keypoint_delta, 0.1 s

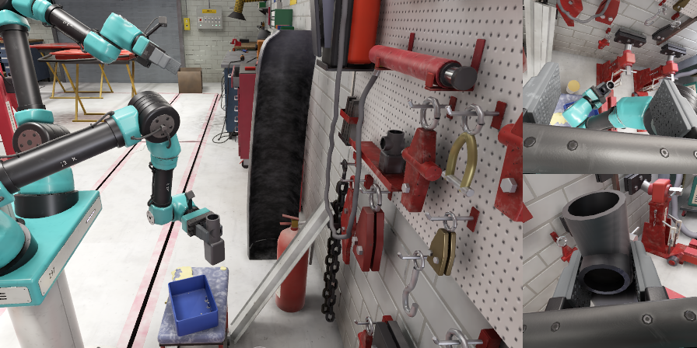R -145 614 947, 69 7 -72, -73 0 -69, 41. L -279 136 1143, 84 50 -22, -8 -28 -96, 94. Camera 1387, 1 40 92, 100 -1 0

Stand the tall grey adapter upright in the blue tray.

R470540509478500473486500494 L500500500
